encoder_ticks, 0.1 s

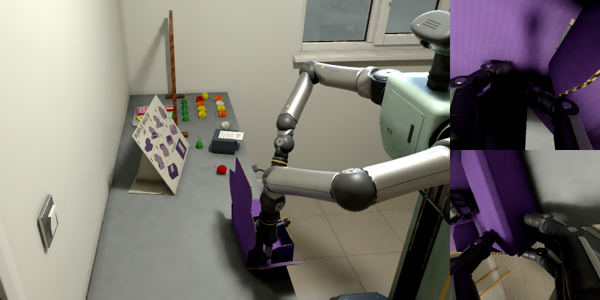R joints 81 63 -114 118 -25 -10 -121, 484 -159 57, 31 53 -79, -18 -78 -59, 46, tips 0 -49 145, 23 8 147, 0 15 147, -23 -1 139. L joints 86 18 -111 84 -63 -6 88, 561 72 20, 11 -3 -99, -36 93 -6, 0, tips 0 -1 141, 23 -23 145, 0 -16 146, -23 -20 146. Torso joints 759. Base. Camera 805 1051 981, -11 -86 -49, -99 12 1
2969,2762,749,3391,1766,1935,666,46,0,-49,145,23,8,147,0,15,147,-23,-1,139,3027,2248,780,3006,1329,1974,3050,0,0,-1,141,23,-23,145,0,-16,146,-23,-20,146,759,0,0,2048

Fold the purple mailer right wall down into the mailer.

2996,2719,755,3393,1686,1891,726,40,0,-43,147,23,8,146,0,14,147,-23,-5,135,3016,2233,767,2988,1327,1970,3044,0,0,-9,136,23,-20,147,0,1,140,-23,-19,146,757,0,0,2048
